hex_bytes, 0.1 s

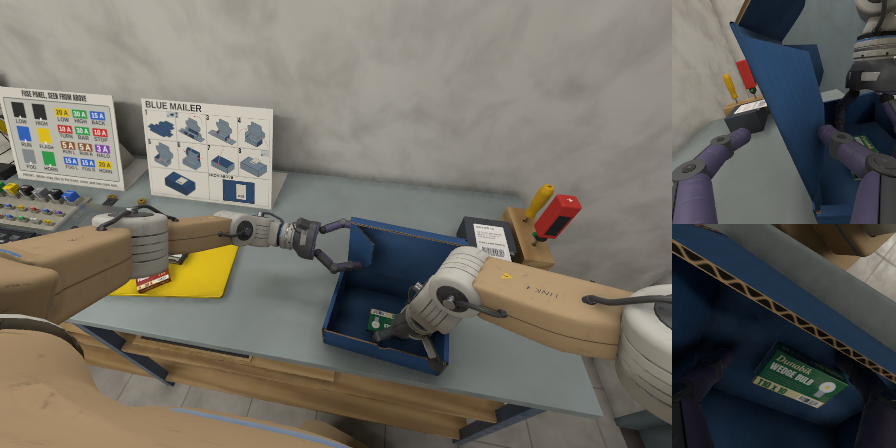R 144 641 263, -6 98 20, -97 -1 -25, 100, tips 0 -58 146, 0 59 147. L 52 520 409, 99 7 -15, -17 22 -96, 65, tips 0 42 146, 0 -40 146. Base. Head 25 47. Camera 1509, 0 73 68, 100 0 0

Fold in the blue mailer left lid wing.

80080080080080080039080080080080080080080E8307548008008007E6800800800800800800800800800800800
